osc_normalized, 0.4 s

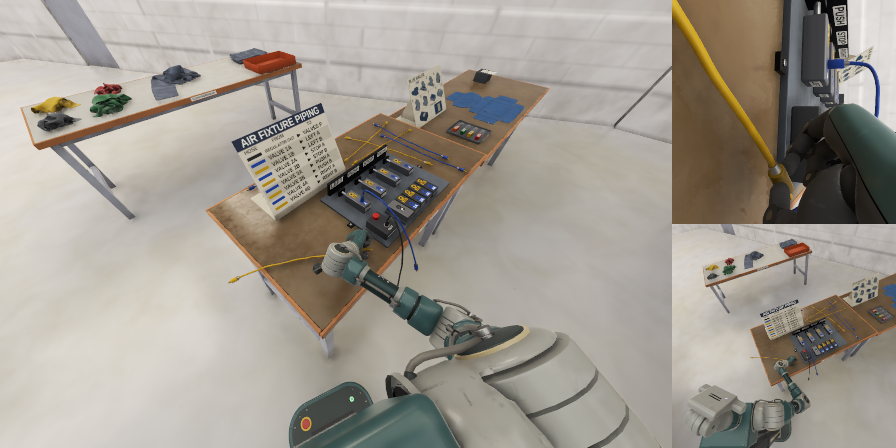R 479 -302 891, -15 -66 -74, 95 -29 7, 1, tips 19 34 107, 18 58 109, 6 43 65, -10 41 58, -20 36 57. Base. Head -23 50. Camera 123 -33 1561, 59 -25 -77, -39 -92 0

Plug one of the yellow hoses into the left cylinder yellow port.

[-0.018, 0.002, -0.126, -0.023, 0.114, 0.001, 1.00, 0.000, 0.000, 0.000, 0.000, 0.000, 0.000, 0.000, 0.000, 0.000, 0.000, 0.000, 0.000, 0.000, 0.000, 0.000, 0.000, 0.000, 0.000, 0.000, 0.000]
